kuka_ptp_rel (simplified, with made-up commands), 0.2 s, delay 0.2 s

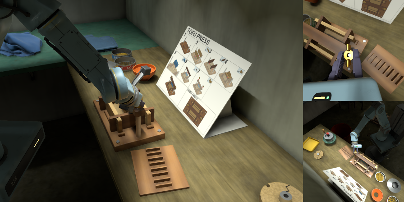R joints 2 28 4 115 62 46 44, 568 130 170, 31 64 -70, 90 -44 -1, 22. Torso joints 506. Camera 644 -637 669, -4 84 -54, 100 5 0

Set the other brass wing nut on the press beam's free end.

PTP_REL {A1 -1.25, A2 -1.22, A3 -0.24, A4 2.43, A5 9.01, A6 -4.80, A7 -0.68}
GRIP(0.0)
